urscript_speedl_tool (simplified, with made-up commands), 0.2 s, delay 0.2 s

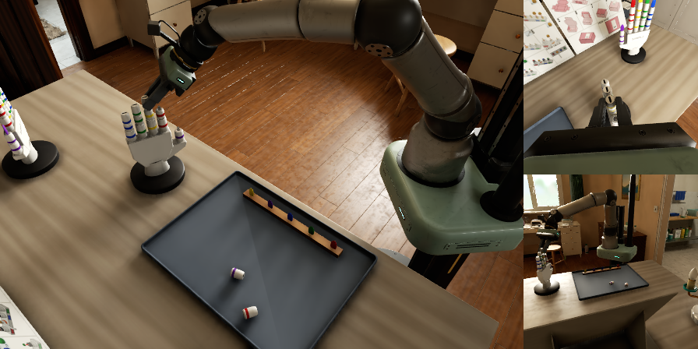R -252 511 740, -69 70 -18, -25 0 97, 18. Base. Camera 743, 0 71 70, 100 -1 0

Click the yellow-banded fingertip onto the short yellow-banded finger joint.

speedl(in_tool([-0.025, -0.001, 0.025, 0.00, 0.00, 0.00]), a=5)
rq_move(255)
set_base([0.000, 0.000, 0.00])
